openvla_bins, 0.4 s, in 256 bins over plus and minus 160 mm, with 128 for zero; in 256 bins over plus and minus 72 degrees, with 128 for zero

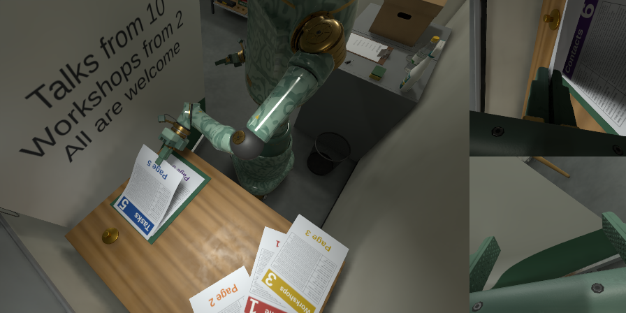R -74 -549 1272, -88 8 46, 40 -38 83, 110. L -272 19 786, -56 83 3, 27 15 95, 2. Base. Camera 861, 1 -50 -87

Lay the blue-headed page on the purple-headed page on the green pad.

128 128 128 128 128 128 255 147 139 194 138 136 124 0 128 128 128
